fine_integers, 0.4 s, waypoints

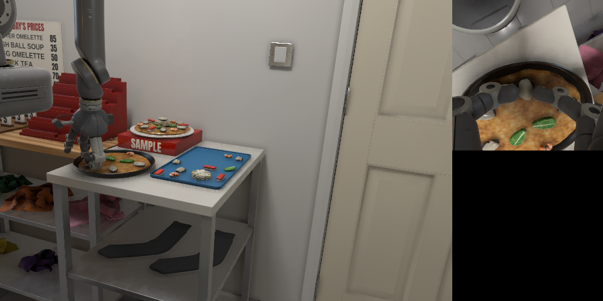R 408 69 23, 6 12 -99, 46 88 14, 17, tips 0 -24 158, 30 113 166, 0 17 160, -30 114 166. Base. Camera -378 -673 379, 90 35 -27, 38 -92 6
40843,6917,2348,7427,30110,2064,1739,0,-2372,15800,3034,11320,16587,0,1697,16013,-3034,11372,16562,0,0,0

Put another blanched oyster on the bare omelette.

40900,6831,3256,7289,30152,2061,3125,0,-3217,15803,3034,11720,16287,0,2755,16018,-3034,11772,16262,12,0,-5
